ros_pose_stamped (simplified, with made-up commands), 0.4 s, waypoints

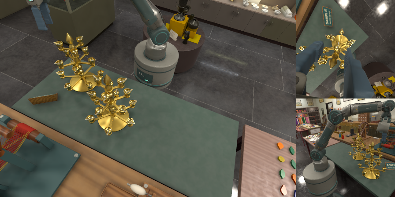R 507 -390 410, 0 0 -100, -84 -55 0, 60. Base. Camera 921 423 878, -53 -25 -81, -54 84 9
pose: {position: {x: 0.5067, y: -0.3903, z: 0.4101}, orientation: {x: 0.880, y: -0.476, z: 0.001, w: 0.001}}
gripper: {position: 0.0599}
base: {forward: 0.0000, left: 0.0000, turn_left: 0.000}

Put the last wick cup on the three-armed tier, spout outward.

pose: {position: {x: 0.5087, y: -0.3981, z: 0.4167}, orientation: {x: 0.877, y: -0.480, z: 0.002, w: -0.002}}
base: {forward: 0.0000, left: 0.0001, turn_left: 0.000}
